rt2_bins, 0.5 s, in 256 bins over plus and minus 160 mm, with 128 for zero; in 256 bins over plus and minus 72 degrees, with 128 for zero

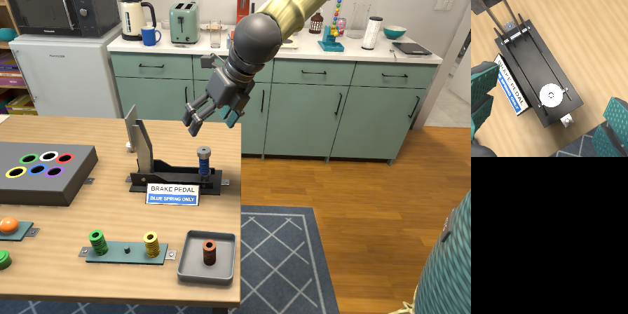R 684 -4 1045, 45 9 -89, -17 -97 -19, 100. Camera 278 444 1402, 47 -65 -60, -79 -61 3

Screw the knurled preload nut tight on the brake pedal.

0 116 125 150 103 89 167 0
